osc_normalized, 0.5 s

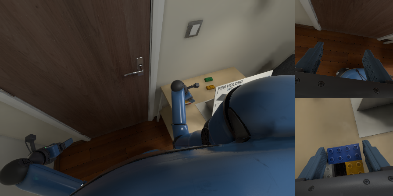R 399 -485 69, -5 -64 -76, -100 9 -1, 73. L 371 353 121, 54 -10 -84, -9 -99 6, 80. Base. Camera 95 -26 748, 50 -20 -84, -37 -93 0

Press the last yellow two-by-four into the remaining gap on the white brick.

[0.059, -0.250, 0.284, -0.027, -0.030, -0.082, -0.03, 0.000, 0.000, 0.000, 0.000, 0.000, 0.000, -0.71, 0.000, 0.000, 0.000]
